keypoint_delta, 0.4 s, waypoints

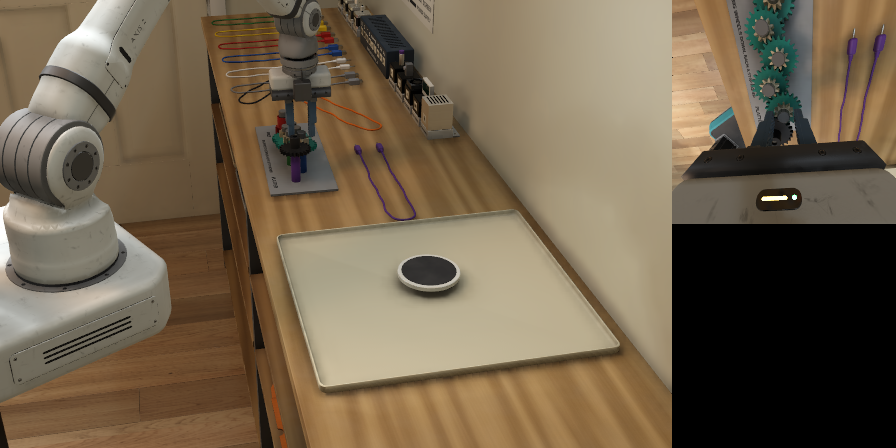R -73 740 1668, 0 100 1, 99 0 16, 28. Base. Camera 837, 0 49 87, 100 1 0

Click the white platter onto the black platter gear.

R509474483461501494540501507 B500500500
